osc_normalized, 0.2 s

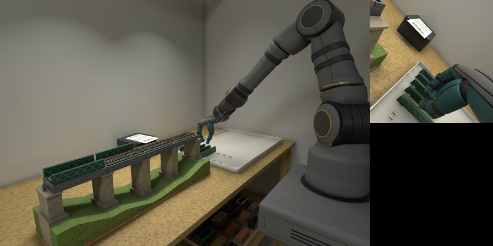R 504 -71 914, 8 0 -100, 100 1 8, 14, tips 13 26 105, 18 53 105, 4 53 105. Base. Camera 6 622 1181, 64 -74 -23, -76 -65 -1

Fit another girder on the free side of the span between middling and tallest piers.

[-0.008, -0.083, -0.074, 0.000, 0.000, 0.000, 0.66, 0.000, 0.000, 0.000, 0.000, 0.000, 0.000, 0.000, 0.000, 0.000, 0.000, 0.000, 0.000]
